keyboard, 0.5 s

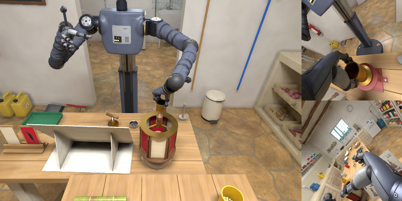R -314 258 836, 90 9 -42, -43 2 -90, 96, tips 15 -12 123, 21 106 124, 4 106 125, -13 107 122, -28 104 102. L 81 594 817, -1 100 0, 56 0 -83, 51, tips 13 -15 124, 24 -81 126, 7 -81 125, -10 -43 56, -22 -42 51. Camera 787, 2 57 82, 100 -3 0

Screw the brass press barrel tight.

L> d1 q39 z11 thumb -1 27 3 index 2 -19 1 middle 0 -17 2
